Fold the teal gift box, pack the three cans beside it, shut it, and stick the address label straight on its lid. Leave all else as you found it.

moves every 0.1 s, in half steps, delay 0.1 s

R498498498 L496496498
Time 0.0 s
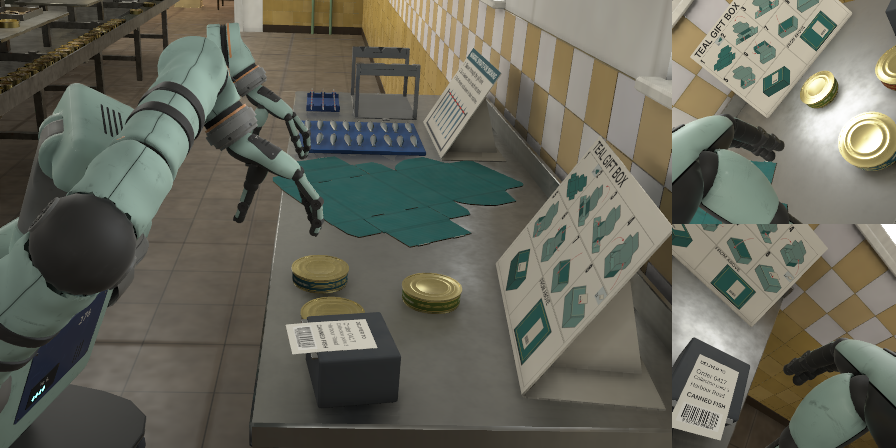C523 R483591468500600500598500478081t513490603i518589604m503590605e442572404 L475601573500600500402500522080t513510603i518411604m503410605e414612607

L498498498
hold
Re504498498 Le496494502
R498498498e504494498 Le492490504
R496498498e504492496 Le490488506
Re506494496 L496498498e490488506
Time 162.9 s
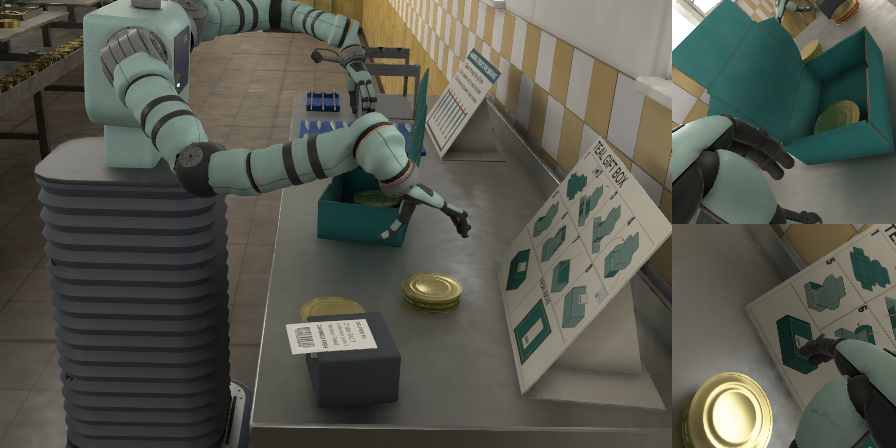C523 R538625532500600500596500527081t513469589i518610590m503611591e448599539 L516610686506599487454514587040t513487605i518434605m504434605e460565770

R522552509502500490500
R526572509504500488500
R518574507502500490500
R508570504500500494500
R502564502500500496500
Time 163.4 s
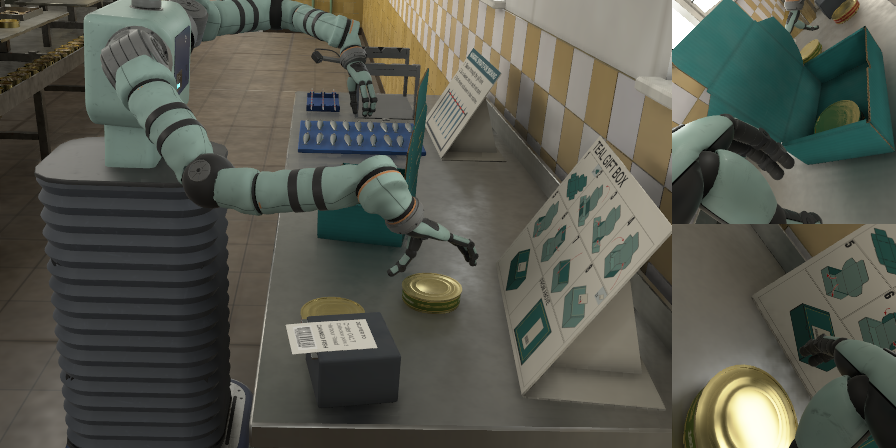C523 R543642534507600503596493528081t513469589i518610590m503611591e449606544 L517610686506599487454514588040t513487605i518434605m504434605e460565770

R498546502
R498520504
hold
hold
Ri500493505m500494504
R498496500
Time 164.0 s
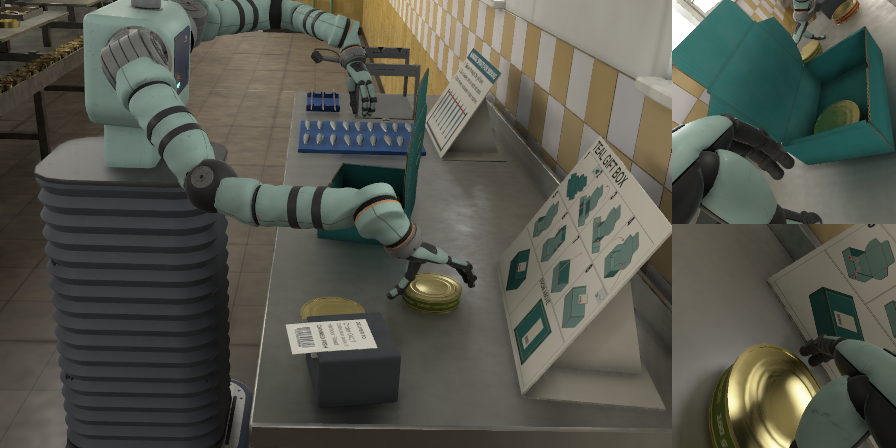C523 R544650534508600503596491528081t512469589i518610590m503611591e449609547 L517610686506599487454514588040t513487605i518434605m504434605e460565770

Ri500494505m500495504
Ri500495504m500496504
Ri500495504m500496504
Ri500493504m500495504
Ri500493504m500494504
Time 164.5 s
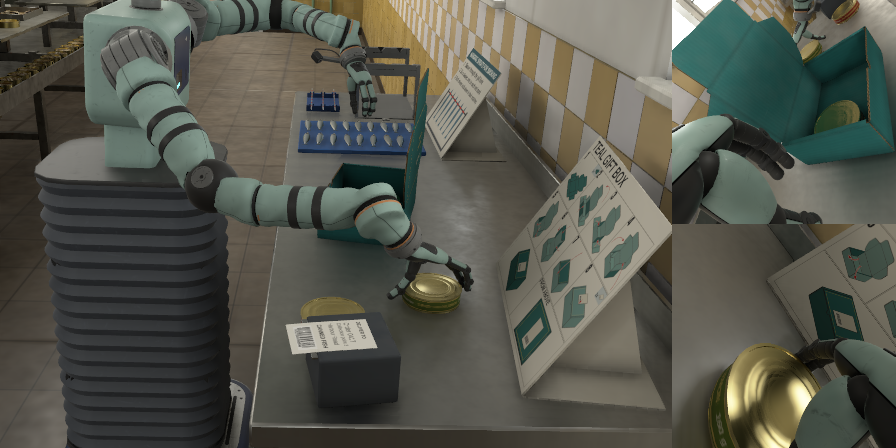C523 R544650534508600503596491528081t513469589i518601597m504603597e449609547 L517610686506599487454514588040t513487605i518434605m504434605e460565770

Ri500498501m500494504
Rm500494503
Rm500494503
Rm500494503
Rm500499500
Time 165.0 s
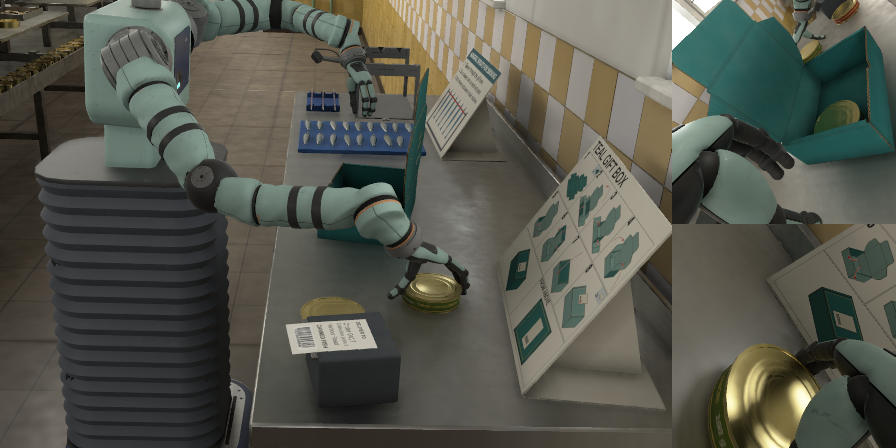C523 R544650534508600503596491528081t513469589i518598599m504595603e449609547 L517610686506599487454514588040t513487605i518434605m504434605e460565770

Rt500505504i499494503m500498500
Rt500510507i499489504m500495500
Rt500514509i499486505m500493501
Rm500493501
Rt499511506i500486505m500490502
Rt499510505i500484505m500488503
Ri500484505m500488503
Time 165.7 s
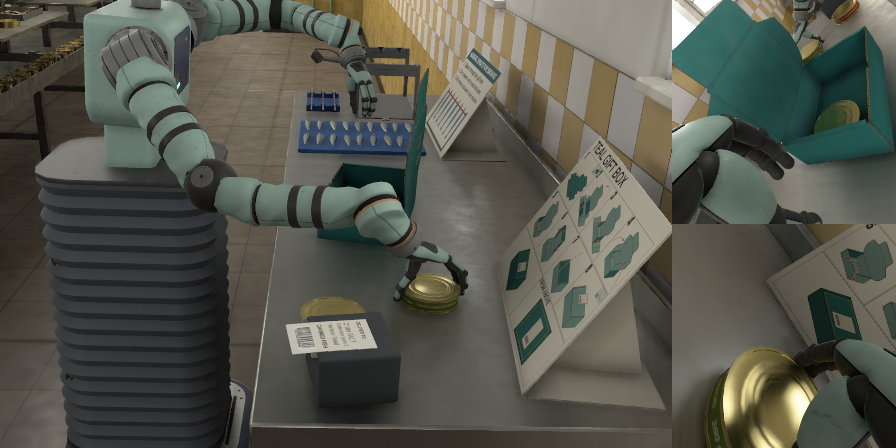C523 R544650534509600503596491527081t513480598i518593602m503590604e449609547 L517610686506599487454514587040t513487605i518434605m504434605e460565770

hold
hold
R496488502t499505502i499484504
R498470502
R498434500
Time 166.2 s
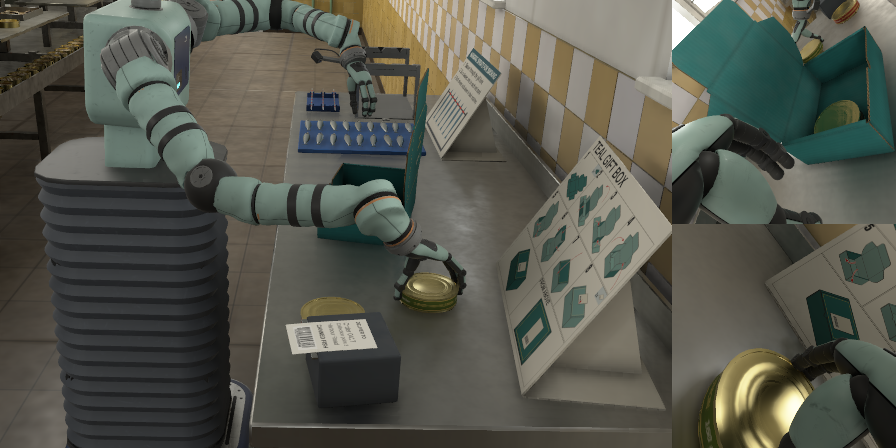C523 R544649534508600503596491528081t513481599i518591603m503588606e449609547 L517610686506599487454514587040t513487605i518434605m504434605e460565770

R496400502t497505501m501491500
R490388506
R477392513
R451416524500504500500
R425448537500506500500e435512467
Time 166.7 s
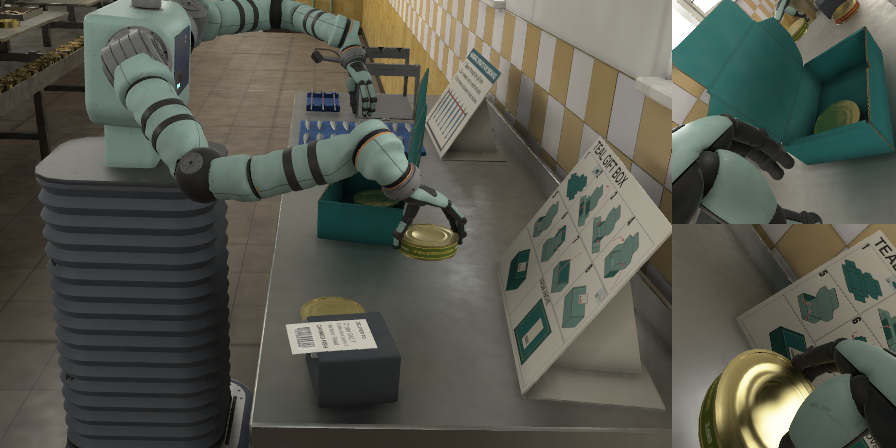C523 R540624535509600502596491527081t512482599i518590603m503588606e447602540 L517610686506599487454514588040t513487605i518434605m504434605e460565770

R408476546502504500500
R402494548502504500500i499485504m501490501
R402504550502506502500
R408504556502506502500e426516487
R429502573502504502500
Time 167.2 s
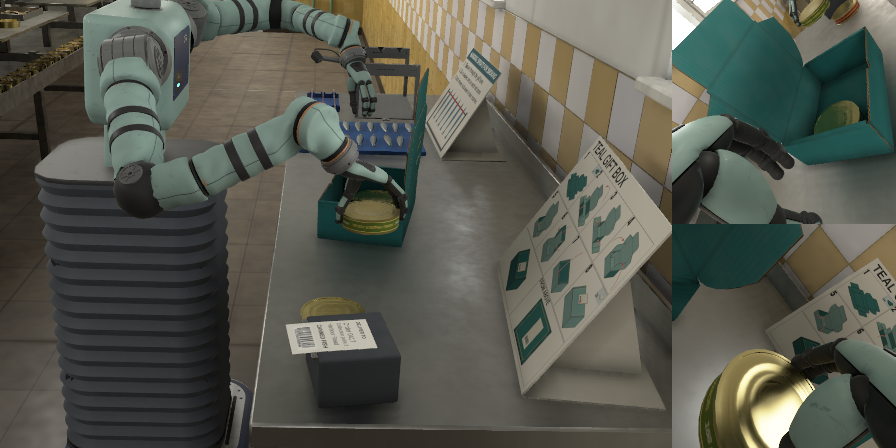C523 R515621548509600501597491521081t512482599i518591603m503588606e424606532 L516610686506599487454514588040t513487605i518434605m504434605e460565770

R454502592502504502500
R486502602502504502500e524510511
R510498606502504502500e555514522
R518496609502504500500t499504502i499483504m501489501e571512531
R520496607500504500500e575512537
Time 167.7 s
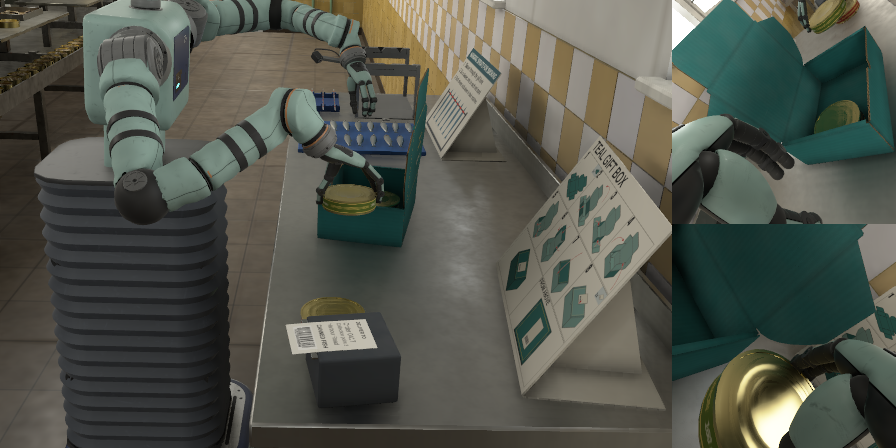C523 R510622574508600501598492516081t512482599i518591603m503588606e424610534 L517610686506599487454514588040t513487605i518434605m504434605e460565770

R520496605500504500500e578514547
R518494605502504500500e578516555
R518496607502504500500e576516563
R518496599e567514567
R510494560500502498500e540508544
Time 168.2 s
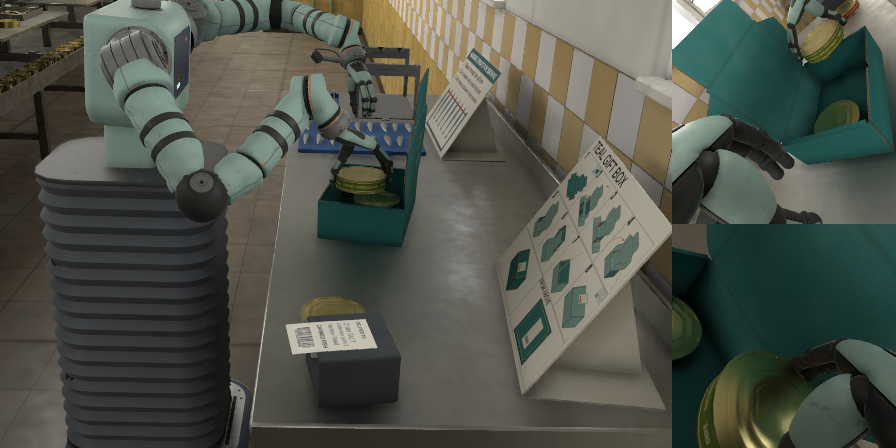C523 R517622603508600500599492512081t513480598i518590604m504587606e445614548 L517610686506599487454514588040t513487605i518434605m504434605e460565770

R501494520
hold
R496496496502498500500
hold
hold
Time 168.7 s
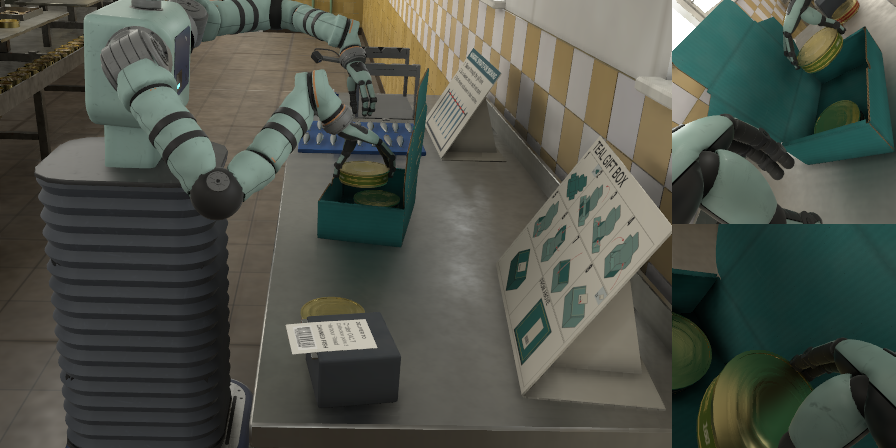C523 R518622608509600501599491511081t513480598i518590604m504587606e450615553 L517610686506599487454514588040t513487605i518434605m504434605e460565770

hold
hold
hold
R496496502
hold
hold
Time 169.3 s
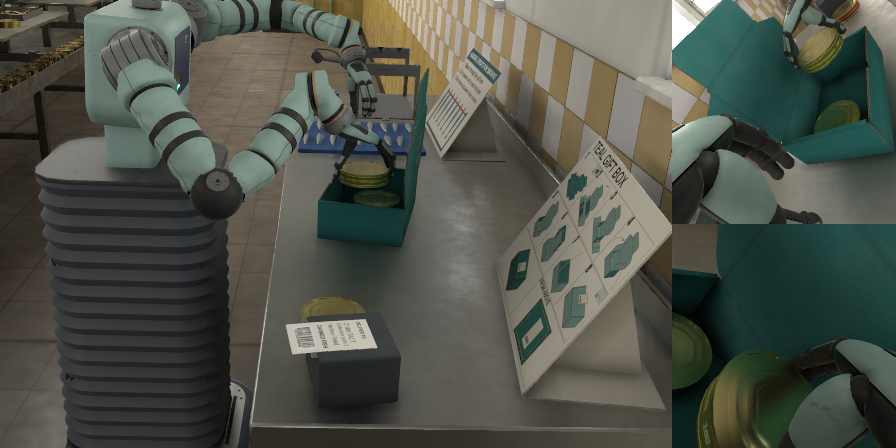C523 R518622608509600501599491511081t513480598i518590604m504587606e450615553 L517610686506599487454514587040t513487605i518434605m504434605e460565770

hold
R504538502
R512580506500502500500
R512592506
R510590506
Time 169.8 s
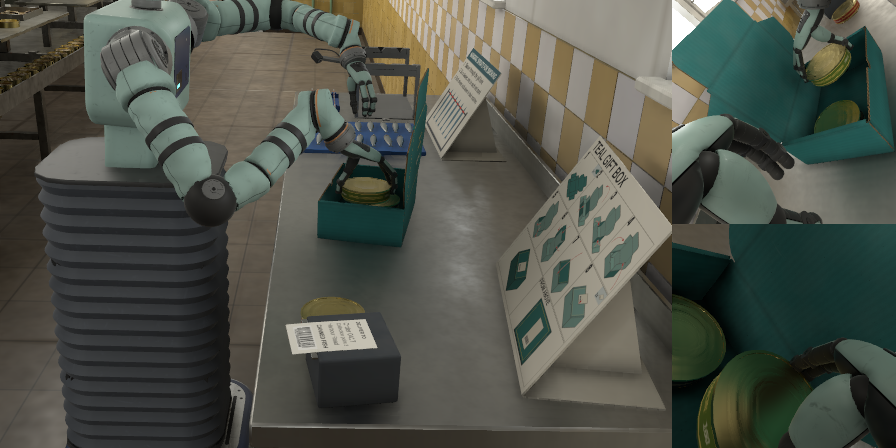C523 R520634609508600501599492511081t513480598i518590604m504587606e447618555 L517610686506599487454514587040t513487605i518434605m504434605e460565770

R504572504
R500552500i499487503m500493501
R498528500t498501501i500496501m500498500
Rt500499500i500501500m500501500
Rt500499499i500501499m500501499
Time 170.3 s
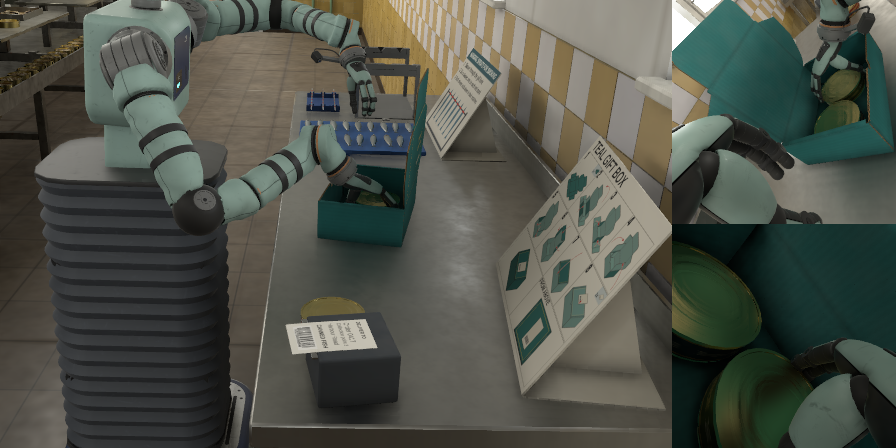C523 R521649610509600501599491511081t513479598i518591603m503588606e442624557 L516609686506599487454514587040t513487605i518434605m504434605e460565770

Rt499499499i500500499m500501499
Rt498498498i500500499m500501498
Rt500496497i500506497m500507496
Rt499493493i500512492m500512492
Rt498494494m500514491
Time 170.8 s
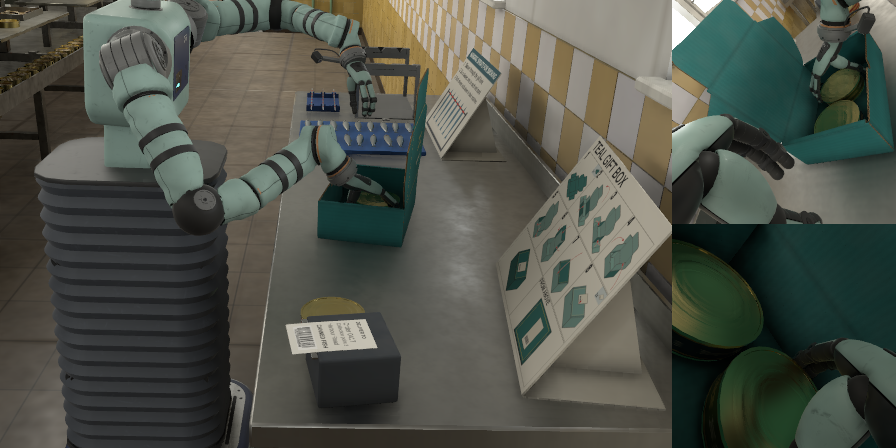C523 R521649610508600501599492510081t513475595i518597600m503594603e442624557 L517610686506599487454514587040t513487605i518434605m504434605e460565770

Rt499496495i499505496m500509495
R498490500m500504498
R496454500t500500499
R492416500t500501501
R490400500t500502503
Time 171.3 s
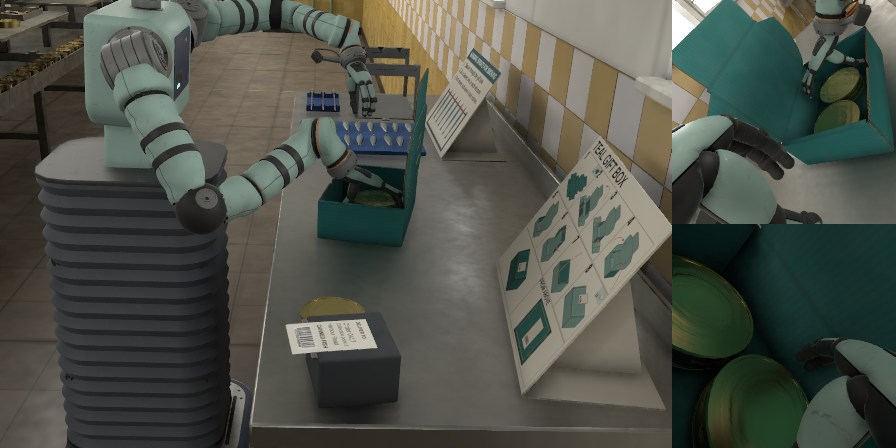C523 R520643610509600501599491511081t512469589i518604594m503605596e443623556 L517610686506599487454514587040t513487605i518434605m504434605e460565770

R488400492500502500500t501502503i500501500m500501499
R483420463500510502500t501501501i501500500m500500499
R479446433500518504500t501502501i500498501m500499500
R477470413502524504500i500499500m500499500
R476488401500526502500t499500500i500502498m500502498
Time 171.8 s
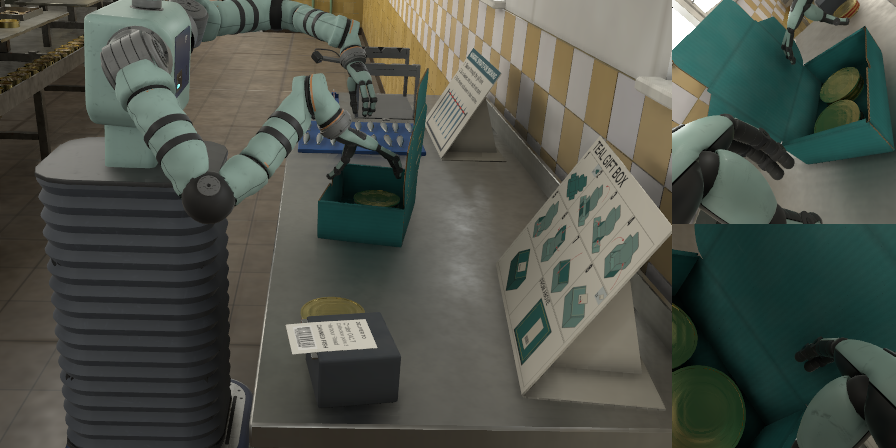C523 R516622600508600501600492501081t513472592i518603595m503605595e447616551 L517610686506599487454514587040t513487605i518434605m504434605e460565770

R476496399500526502500t500499499i500504497m500503498
R476496399500528504500t500498498i500505497m500504497
R476498401500528504500
R476498401500526504500t500498498i500503498m500503498
R476498401500526504500
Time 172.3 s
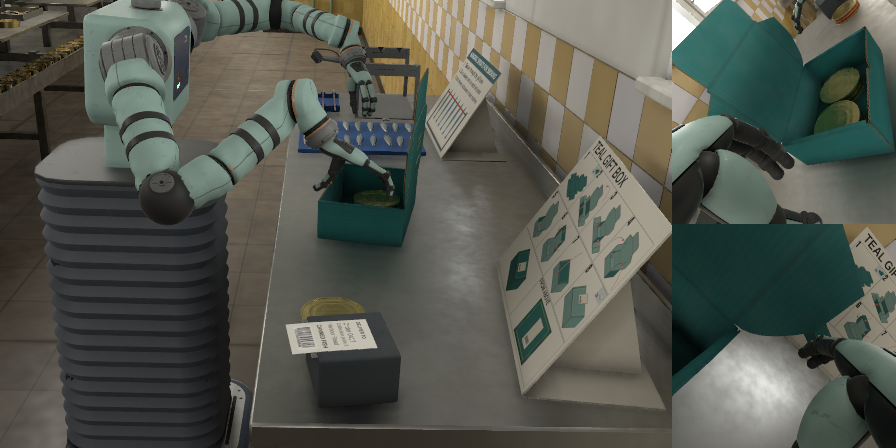C523 R510622573505600500597495476081t513471590i518608591m503609592e432611538 L517610686506599487454514587040t513487605i518434605m504434605e460565770

R476498401500526502500t500498499e451488476
R476500401498526502500e455492482
R478502401498526504500e459490484
R482504401500526504500e464492489
R482504401500526502500e470494493
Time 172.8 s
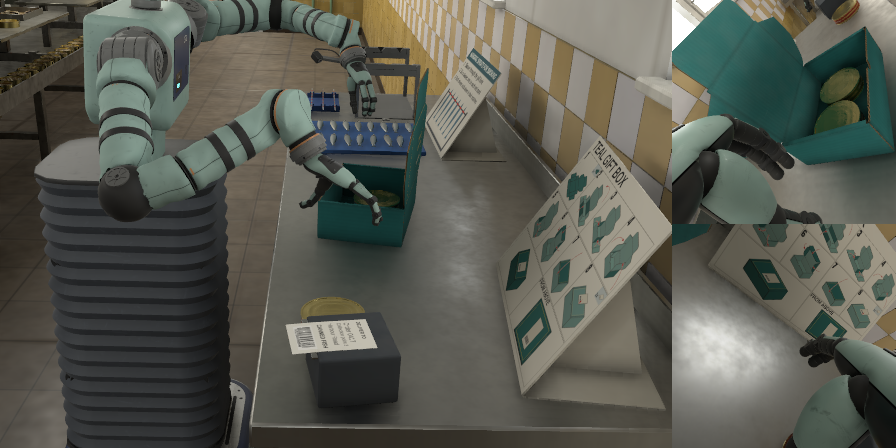C523 R504622545502600500588498453081t513469589i518610590m503610591e418608531 L517609686506599487454514587040t513487605i518434605m504434605e460565770

R482506401498526502500
R482506401498526502500
R482506401500526502500
R484506407500524502500
R488504444498514502500
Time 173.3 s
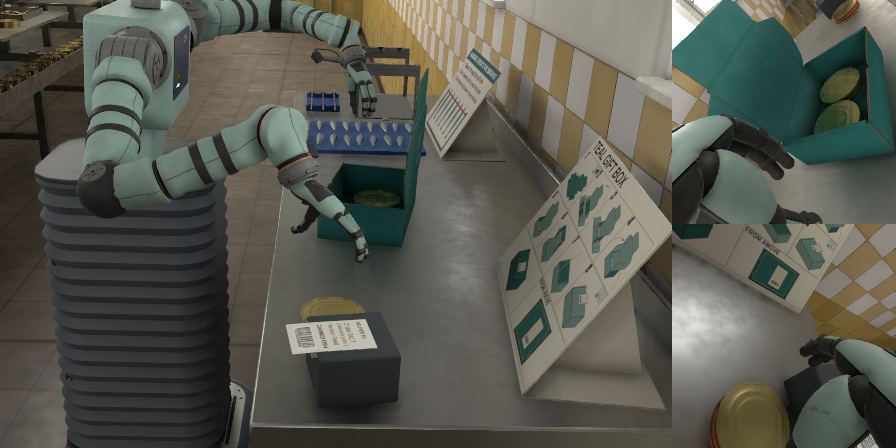C523 R499624520501600501576500435081t513469589i518610590m503610591e411605529 L517610686506599487454514587040t513487605i518434605m504434605e460565770

R495500484
R498496500498502500500
hold
hold
hold
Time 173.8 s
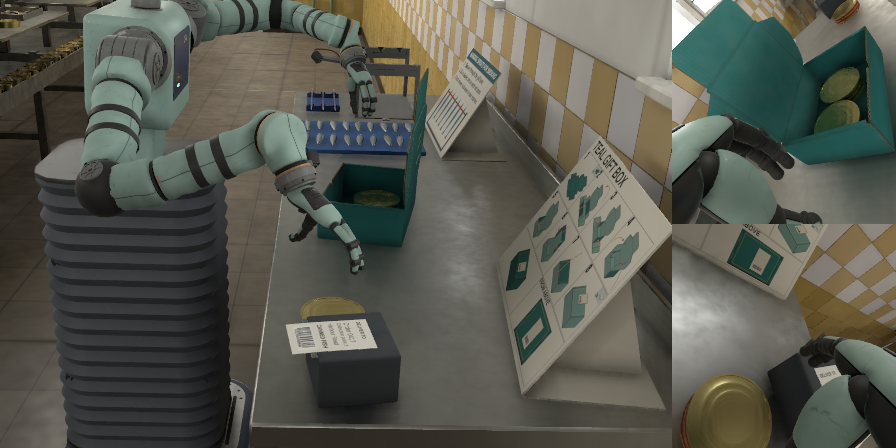C523 R498625513500600500572500430081t513469589i518610590m503610591e410605529 L517610686506599487454514588040t513487605i518434605m504434605e460565770

hold
R510534492494500496500
R521570483490500490500
R519578487490500490500
R510574492
R502568498
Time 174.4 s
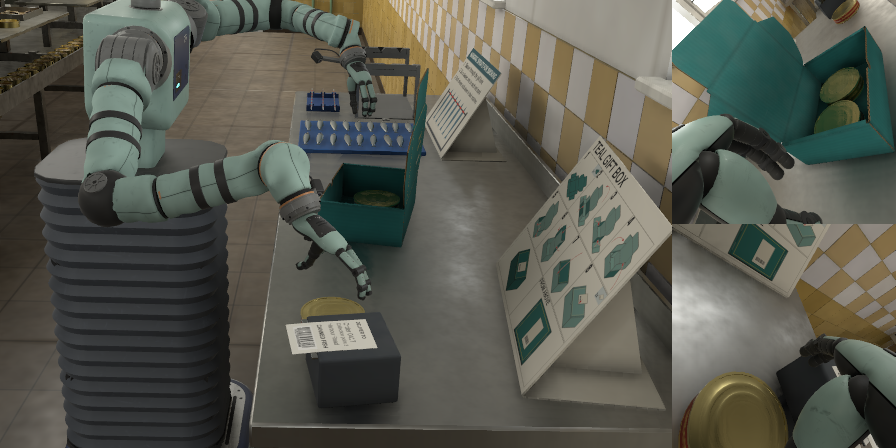C523 R502637510505600495571493430081t513468589i518610590m503610591e410611533 L517610686506599487454514588040t513487605i518434605m504434605e460565770

R498560502498500498500
R498534502
R498508502
R498498502t499500500
Rt500501500i500496503m500497503
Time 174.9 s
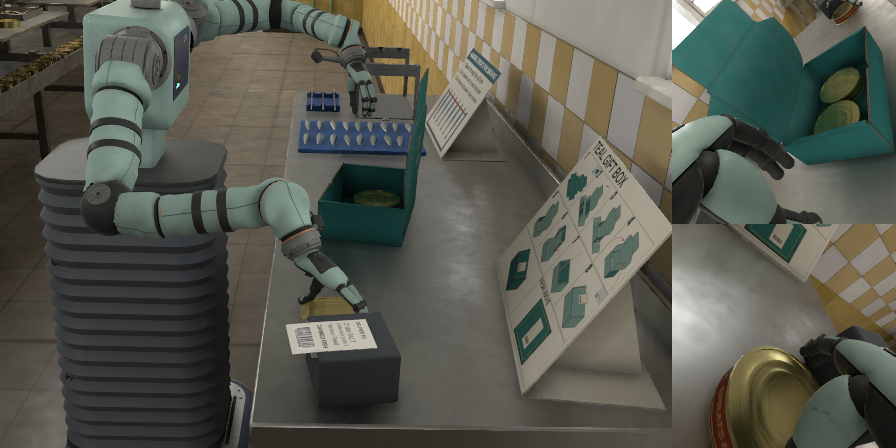C523 R502650509505600494571492431081t513468589i518610590m503610591e409616536 L517610686506599487454514588040t513487605i518434605m504434605e460565770

Ri500494505m500495504
Ri500494505m500494505
Ri500494504m500494504
Ri500493504m500494504
Ri500494504m500494504
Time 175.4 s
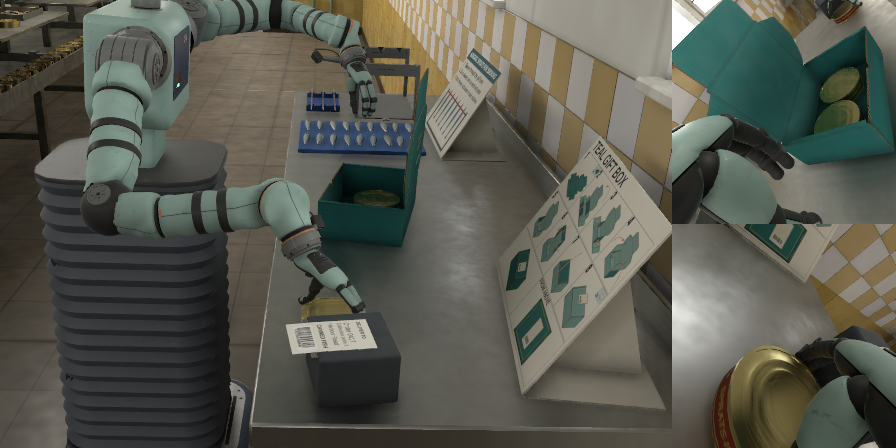C523 R502650510506600494571492430081t513469589i518603596m503604596e409616536 L517610686506599487454514588040t513487605i518434605m504434605e460565770

Ri500496503m500495503
Ri500496503m500495503
Ri500500499m500495503
Rm500496503
Ri500501500m500495503
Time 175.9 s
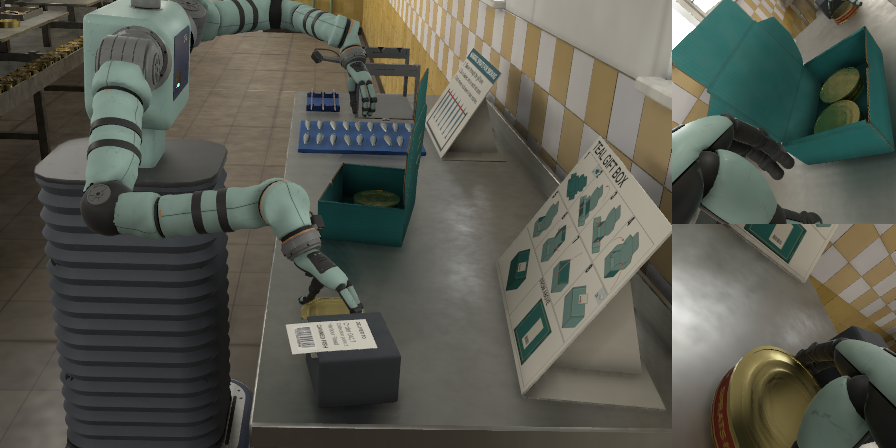C523 R502650509506600494571491430081t513469589i518598599m503596602e409616536 L517610686506599487454514587040t513487605i518434605m504434605e460565770

Rt500501501i500501500m500499500
Rt500506505i500496502m500498500
Rt500511508i500491503m500495500
Rt499514509i500489504m500492501
Rt499511506
Rt499511505i499487504m500488503
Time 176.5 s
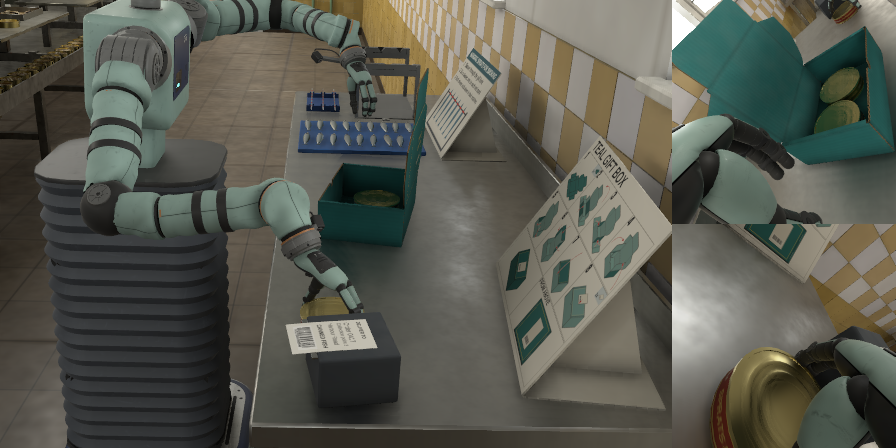C523 R502650509506600494571491430081t514478596i518594600m503592603e409616536 L517610686506599487454514588040t513487605i518434605m504434605e460565770

Ri499487504m500487503
Rt500508504i499487505m501487503
R498498502t499507503
R498488502i500487504
R498470502t498506502
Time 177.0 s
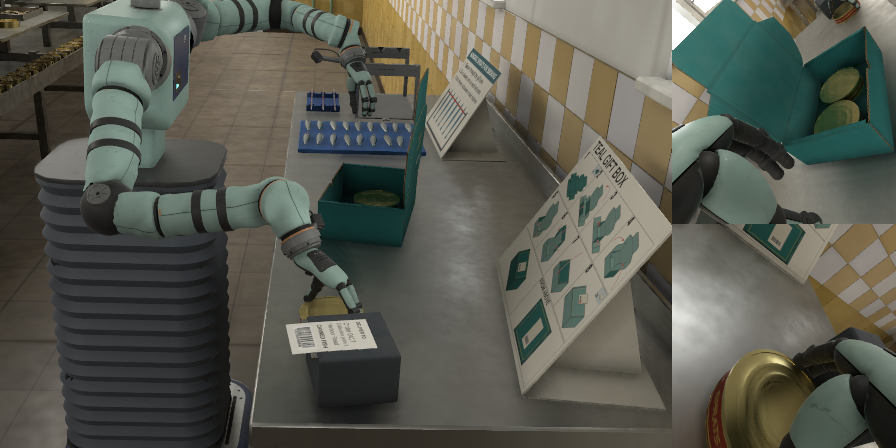C523 R502649510506600494571491431081t514483599i518592602m503590605e409616536 L517610686506599487454514587040t513487605i518434605m504434605e460565770

R498434500
R498404502
R498392510500498500500
R499396520500494500500
R500418548500486500500
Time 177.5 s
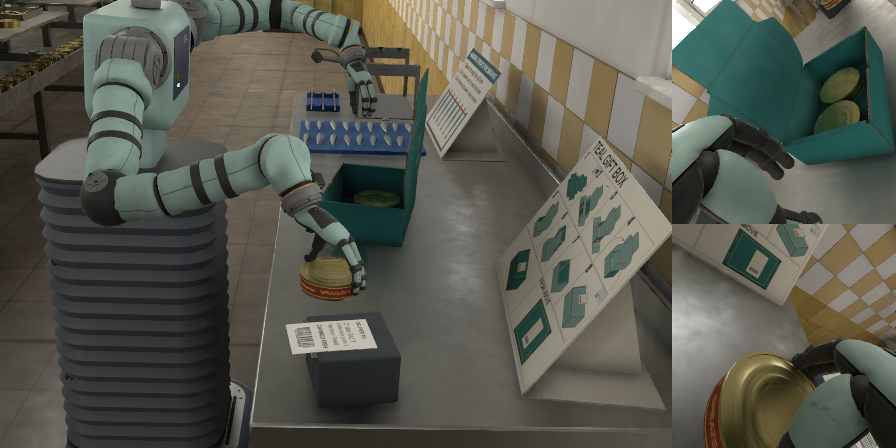C523 R502629511506600494572491431081t513482599i519590603m503589606e411610532 L517610686506599487454514588040t513487605i518434605m504434605e460565770

R503442576500478500500
R504470592500474500500
R502492600500472500500
R502502604502470500500t498505502i498487503m500488501
R504502606502470500500
